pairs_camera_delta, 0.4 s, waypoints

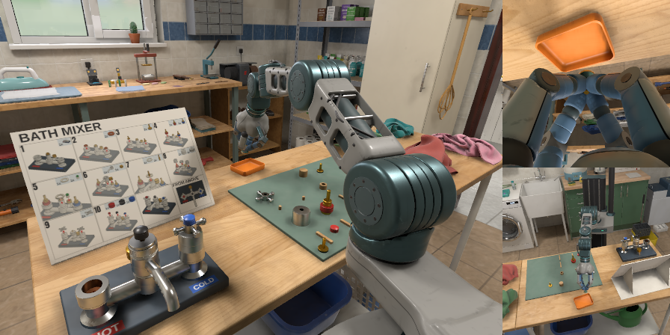R -16 -78 1063, -18 59 78, -87 -47 15, 2, tips 0 -11 158, 12 0 157, 0 10 158, -10 0 158. Base. Camera 478, 2 -91 -41

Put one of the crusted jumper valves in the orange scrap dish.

position x=-4 y=+10 z=+7 rotation rx=+0.2 ry=-0.1 rz=+0.3 grip=-2 thumb thumb_x=+0 thumb_y=+12 thumb_z=-6 index index_x=-16 index_y=+0 index_z=-9 middle middle_x=+0 middle_y=-18 middle_z=-11 ring ring_x=+17 ring_y=+0 ring_z=-10 | base forward=+0 left=+0 turn_left=+0.0
